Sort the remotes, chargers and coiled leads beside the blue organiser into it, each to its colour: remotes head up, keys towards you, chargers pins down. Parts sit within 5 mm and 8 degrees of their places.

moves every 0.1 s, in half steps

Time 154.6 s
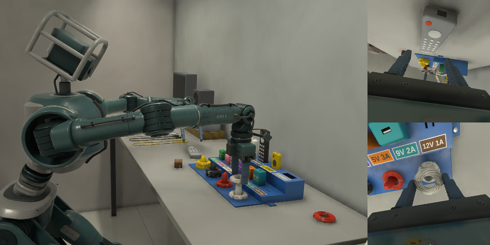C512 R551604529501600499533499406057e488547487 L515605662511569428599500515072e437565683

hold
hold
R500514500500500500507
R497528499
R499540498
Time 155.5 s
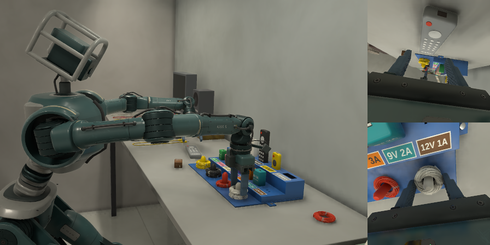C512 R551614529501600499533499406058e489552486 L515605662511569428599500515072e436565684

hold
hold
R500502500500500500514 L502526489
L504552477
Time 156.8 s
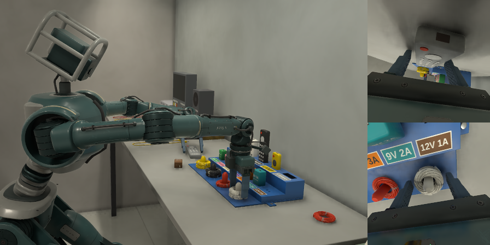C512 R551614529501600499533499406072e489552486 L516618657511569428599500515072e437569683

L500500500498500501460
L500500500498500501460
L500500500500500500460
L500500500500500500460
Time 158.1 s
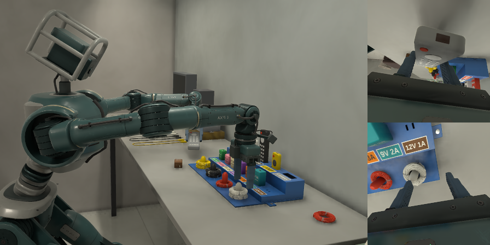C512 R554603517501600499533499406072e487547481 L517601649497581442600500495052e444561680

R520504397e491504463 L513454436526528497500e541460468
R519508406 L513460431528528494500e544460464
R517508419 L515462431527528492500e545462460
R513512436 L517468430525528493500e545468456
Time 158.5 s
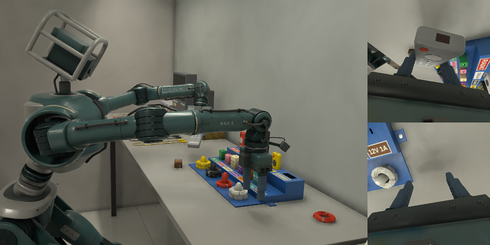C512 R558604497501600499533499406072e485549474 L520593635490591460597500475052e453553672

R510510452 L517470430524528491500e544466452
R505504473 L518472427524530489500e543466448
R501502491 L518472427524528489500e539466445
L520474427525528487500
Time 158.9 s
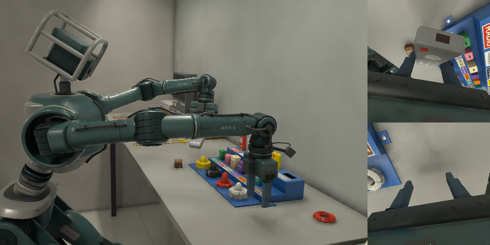C512 R559605491501600499533499406072e485550473 L524587620490597480589500455052e462546662

L520476427524528485500
L522478426522530483500
L523478423522530483500
L525478423521528482500
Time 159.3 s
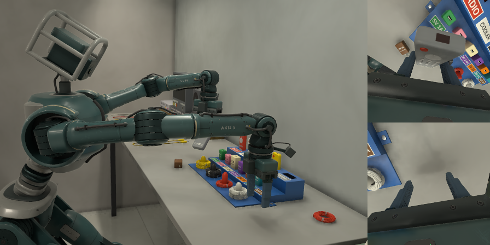C512 R559605491501600499533499406072e485550473 L529582605499600498578499437052e469540649

L525480423521528482500
L525482423518528480500
L525482423518528479500
L526482420515528477500
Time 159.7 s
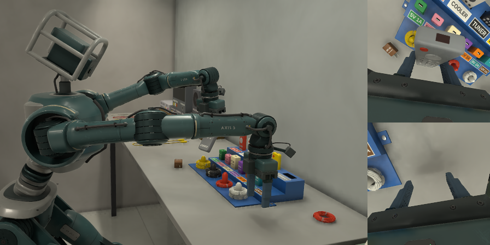C512 R559605491501600499533499406072e485550473 L534578588514598511564500423052e473536634

L526482420515530477500
L526484420514530475500
L526486420513528476500
L529486417512528474500
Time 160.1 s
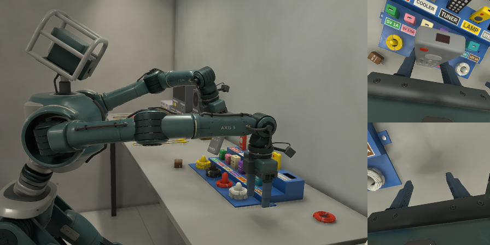C512 R559605491501600499533499406072e485550473 L540575571533593516546500411052e475533621

L529486417509528473500e499488439
L529488417509528473500
L528488415507530474500
L526492416507528472500
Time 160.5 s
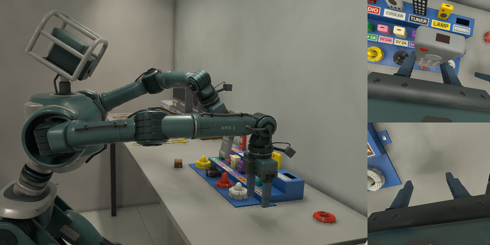C512 R559605491501600499533499406072e485550473 L546573554552584514526500404052e475532608

L527494418505528473500
L523500430502524478500
L519508446502520482500
L510508471500510489500
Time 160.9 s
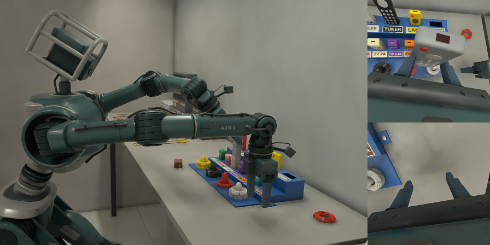C512 R559605491501600499533499406072e485550473 L551573539567574506509500400052e475534600

hold
hold
L498498501
hold
B502497503
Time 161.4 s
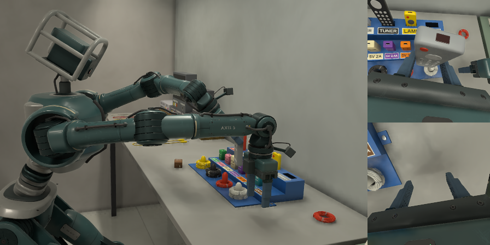C512 R559605491501600499533499406072e485550473 L551573538569573505508499400052e475534599

B506492507
B510485512
B514479517
B517474522
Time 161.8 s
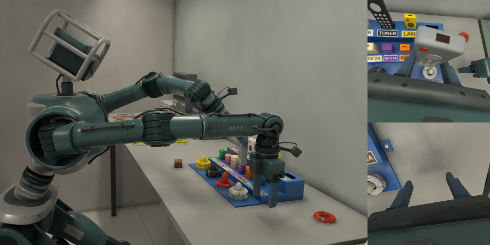C512 R565605491501600499536499407072e492550471 L556573538568573507511499401052e477534597

B520471525
B522468527
B525465530
B526463531
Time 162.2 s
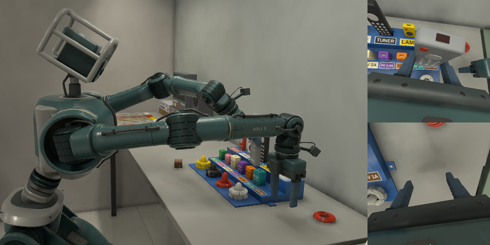C512 R579605492501600499543499410072e508550466 L567573538568573512519499402052e484534591

B526463532
B525465530
B523467529
B521469526
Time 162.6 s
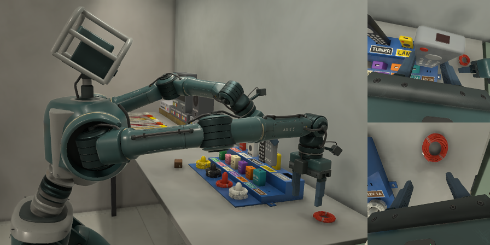C512 R596605495501600499551499414072e527550463 L580573539566573518527499404052e492534584

B519473523
B516478519
B512483515
B507489510
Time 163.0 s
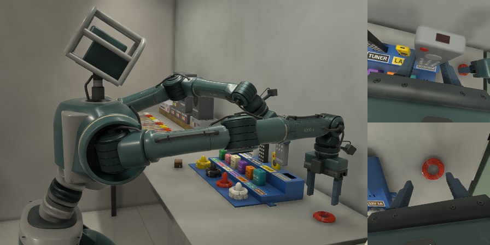C512 R607605497501600499556499417072e540550462 L588573541565573522533499406052e498534581

B503494505
hold
hold
hold
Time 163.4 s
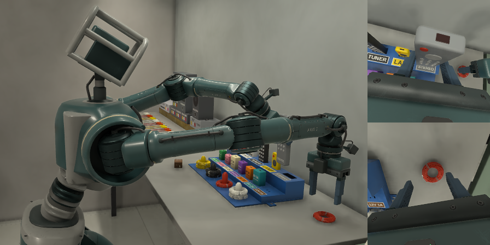C512 R608605498501600499557499418072e542550461 L589573541565573523534499406052e499534580

hold
L526532497
L549560495500502500500
L538556494
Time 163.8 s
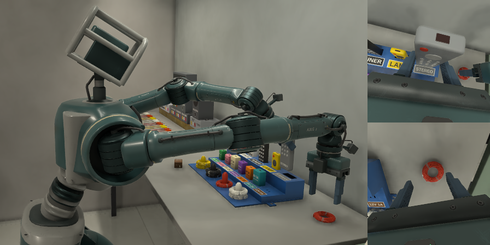C512 R608605498501600499557499418072e542550461 L594579540565573523533499406052e501539576

L515524499
L500508500
L500514500
L502524499
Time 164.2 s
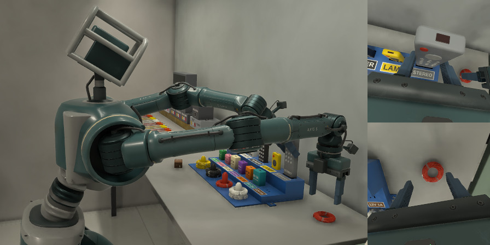C512 R608605498501600499557499418072e542550461 L596584540565573522533499406052e502542576

L500530500
L498538501
L498544501
L500544500
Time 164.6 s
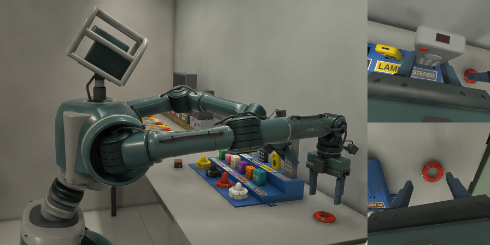C512 R608605498501600499557499418072e542550461 L596592540565573522533499406052e503545576

L500538500
L500526500
L499518498
hold
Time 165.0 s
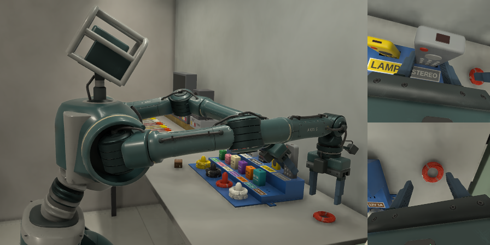C512 R608605498501600499557499418072e542550461 L596598540565573522533499406052e503548576

L500502500
hold
hold
R502538489 L500502500501500502512
R503570480500502500500
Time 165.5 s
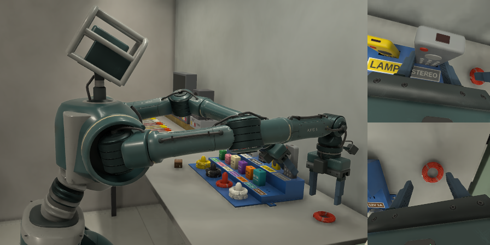C512 R609607497501600499557499418072e542551461 L596598540565573523533500406054e503549576

R502568482 L500502500500500500500
R502536493
R501520502
R500518500
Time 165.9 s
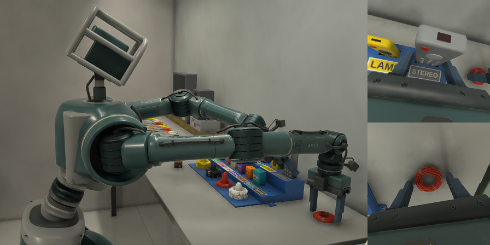C512 R609618495501600499556499417072e543557459 L595598540565573523533500406064e503549576

hold
hold
hold
hold
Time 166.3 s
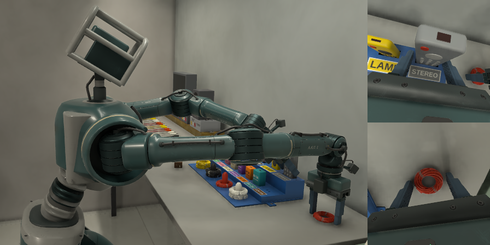C512 R609619495501600499556499417072e543557459 L596598540565573523533500406064e503549576

hold
R500500500500500500460
R500500500500500500460
R500500500500500500460
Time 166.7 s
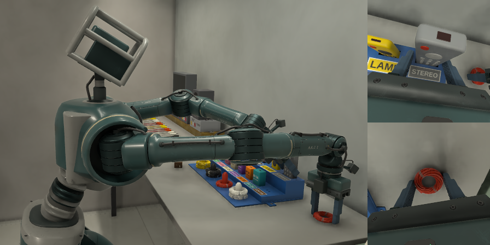C512 R609619495501600499556499417059e543557459 L596598540565573523533500406064e503549576

R500500500500500500460
R500500500500500500490 L500498500
R500500500500500500490 L490486495
R500498500500500500490 L478472491
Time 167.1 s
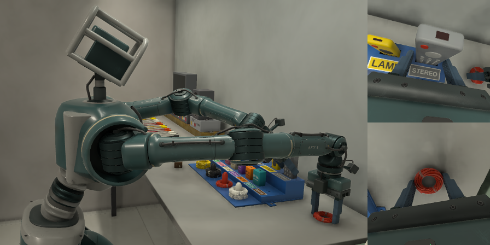C512 R609619495501600499556499417059e543557459 L594596540565573522533500406064e503548577

R500486500 L461466497498494507500
R499468503 L447470511495486515500
R491448510 L436478530491480522500
R480438520e490460491 L430488543488478526500
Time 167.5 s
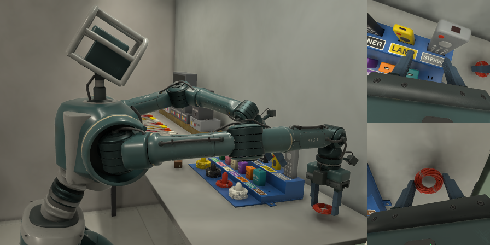C512 R608611496501600499556499417059e542554458 L583591543554580525542500409064e501541582

R461436533e487454483 L429496552486476526500
R445438548e487456483 L428500554486476526500
R432448559e489462487 L429502556484476527500
R426458566e489466493 L431504555484474527500
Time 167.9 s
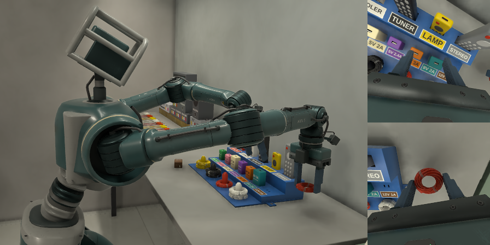C512 R596600507502600499556498417059e540545455 L568591554534591523557499418064e498538594

R424466566e492470501 L433504557482474526500
R423472569e494476507 L435504554481476524500
R420478572e495478515 L435506554480476522500
R420484572e495478521 L435506554480476522500
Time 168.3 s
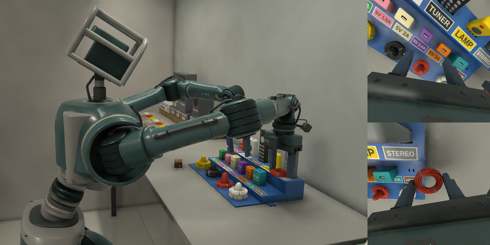C512 R579594521502600499556498417059e538540456 L554592565515598514571499429064e493539608

R422488571e497482527 L435506554479476523500
R420490572e497482531 L437506555478476521500
R419498570e497484537 L438508553477476519500
R420502572e496486542 L438506553475474520500
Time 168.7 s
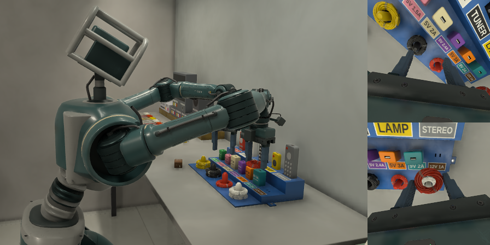C512 R563593536502600499556498417059e538536463 L541593576500600499582499443064e484542622

R420510572e496490548 L438506553475474518500
R422516571e497496550 L441508554474476516500
R429526562e497500550 L443508553473476514500
R439536554e498506548 L443508553473476514500
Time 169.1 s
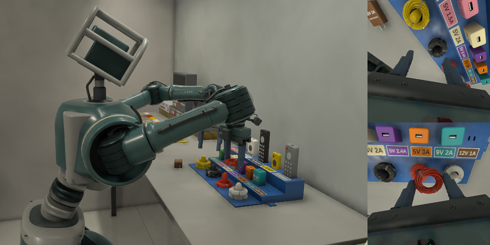C512 R547597549502600500556499417059e537534473 L529595587491597479591499459064e471548636

R458542537e502512533 L442508551474478512500
R476542522e504516522 L442510551473476512500
R491528510e503512509 L444510550472476510500
Re501504502 L445512552471476509500
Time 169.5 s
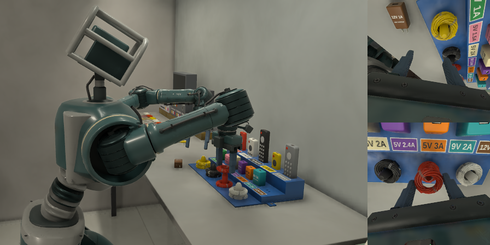C512 R542604554502600500556499417059e537537479 L517597598490590459597500475064e455554647

L447512552470476507500
L447514552470476507500
L448518551472476504500
L451522546472478504500
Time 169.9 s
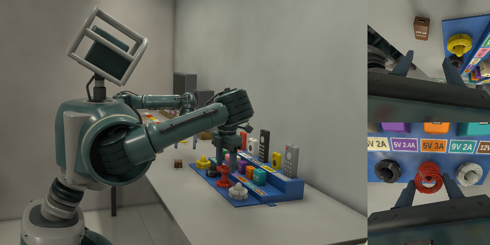C512 R542604554502600500556499417059e537537479 L505600609496579439600499493064e436561652

L459528534475480503500
R500500500 L470530524481484501500
L484520510489490500500
L495508504
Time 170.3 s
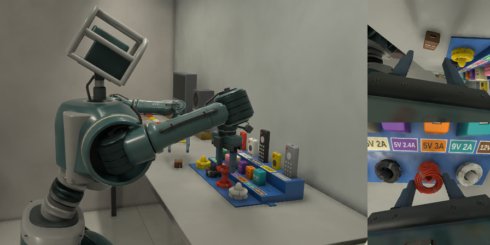C512 R542604554502600500556499417059e537537479 L500605613502571430600499503064e424564652

L500502500
hold
R500502500500500500507
R500512500
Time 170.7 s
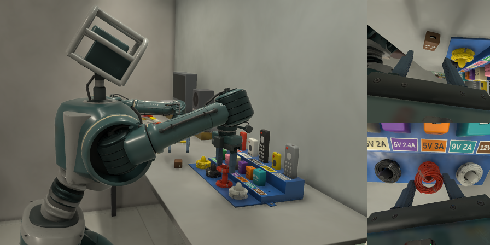C512 R542604554502600500556499417059e537537479 L500605613502571430600500503064e424564652

R500524500
R500534500
R500540500
R500536500
